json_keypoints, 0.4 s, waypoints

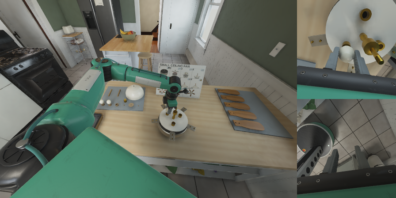R 241 -563 301, 0 0 -100, -2 -100 0, 38. L 552 133 156, -1 0 -100, -82 -58 1, 34. Base. Head 30 45. Camera 124 39 679, 61 35 -71, 50 -87 0
{"right": {"points": [240.6, -563.3, 420.7, 241.7, -534.5, 300.7, 240.6, -592.4, 300.7]}, "left": {"points": [553.1, 133.4, 276.3, 530.2, 117.8, 156.5, 574.0, 148.7, 156.1]}, "base": [0.0, 0.0, 0.000], "head": [0.522, 0.786]}

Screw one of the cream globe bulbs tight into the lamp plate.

{"right": {"points": [240.4, -563.3, 420.8, 241.6, -534.6, 300.7, 240.5, -592.5, 300.8]}, "left": {"points": [552.6, 133.7, 276.8, 523.9, 113.1, 157.1, 580.0, 152.7, 156.5]}}
